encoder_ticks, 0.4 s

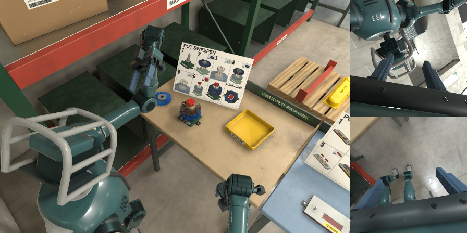R joints 105 48 -88 101 -77 101 -126, 449 -220 217, 0 0 -100, 0 -100 0, 110. L joints 87 15 0 82 -41 113 -46, 306 164 544, -58 -77 -26, 54 -60 59, 62. Torso joints 408. Base. Camera 183 -384 1064, 26 57 -78, 90 -43 -2
3247,2598,1048,3198,1174,3200,618,110,3039,2217,2047,2976,1585,3336,1526,62,408,0,0,2048

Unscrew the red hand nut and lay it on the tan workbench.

3248,2597,1049,3197,1175,3201,618,110,3074,2209,1827,2934,1471,3304,1347,62,406,0,0,2048
